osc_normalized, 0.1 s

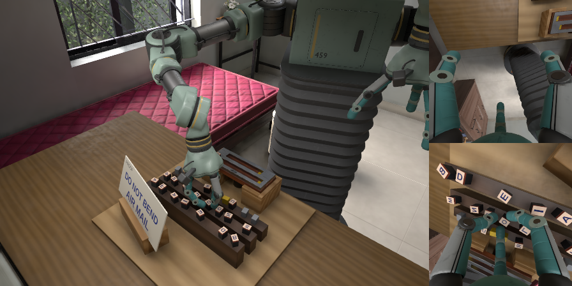R 559 -252 95, 16 22 -96, -57 -77 -27, 21, tips 0 -14 147, 18 10 147, -18 10 147. L 462 110 344, 0 0 -100, 0 -100 0, 142, tips 0 82 147, 71 -41 147, -71 -41 147. Base. Camera 1075 -83 659, -78 -24 -58, -30 95 0

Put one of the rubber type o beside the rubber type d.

[0.001, 0.000, -0.007, 0.000, 0.000, 0.000, 0.70, 0.000, 0.000, 0.000, 0.000, 0.000, 0.000, 0.000, 0.000, 0.000, 0.000, 0.000, 0.000, 0.000, 0.000, 0.000, -1.00, 0.000, 0.000, 0.000, 0.000, 0.000, 0.000, 0.000, 0.000, 0.000, 0.000, 0.000, 0.000]
